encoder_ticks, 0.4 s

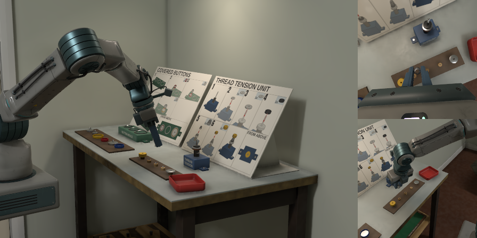R joints 76 55 88 124 -81 63 -104, 513 -124 79, 30 -14 -94, -44 -90 -1, 18. Torso joints 426. Camera -390 -1490 469, 58 80 -19, 81 -59 0
2909,2676,3047,3454,1130,2769,865,18,426

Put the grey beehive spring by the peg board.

2900,2672,3027,3548,1078,2734,964,16,426
